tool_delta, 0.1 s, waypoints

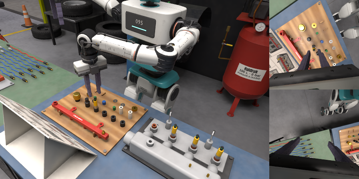R -442 343 1142, 0 100 0, 54 0 -84, 128. L -169 533 690, 1 100 1, 83 -1 56, 34. Base. Camera 651, 2 60 80, 100 -4 0

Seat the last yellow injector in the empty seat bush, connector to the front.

R500499500500500499500 L499500503501500501500 B500500500
